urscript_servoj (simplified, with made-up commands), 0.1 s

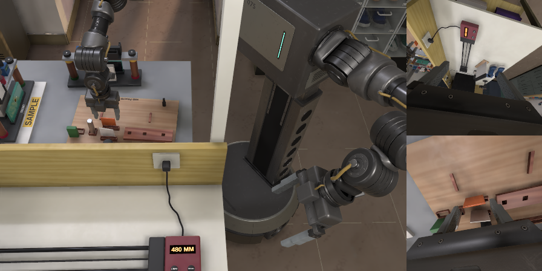R joints 82 34 -109 81 -66 -2 88, 556 -307 77, 0 0 -100, -76 65 0, 69. L joints 150 74 -125 108 -71 22 95, 498 454 468, 47 -33 -82, 57 82 0, 110. Torso joints 828. Base. Camera 867 605 1226, -38 -44 -81, -79 61 4
right: servoj([1.4394, 0.5880, -1.9110, 1.4082, -1.1510, -0.0434, 1.5442])
right: rq_move(95)
left: servoj([2.6121, 1.2923, -2.1738, 1.8853, -1.2453, 0.3839, 1.6534])
left: rq_move(0)
set_torso([0.828])
set_base([0.000, 0.000, 0.0000])

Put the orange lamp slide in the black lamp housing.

right: servoj([1.4104, 0.5832, -1.9130, 1.3892, -1.1220, -0.0614, 1.5301])
right: rq_move(102)
left: servoj([2.6136, 1.2939, -2.1735, 1.8868, -1.2467, 0.3837, 1.6534])
set_base([0.000, 0.000, -0.0003])
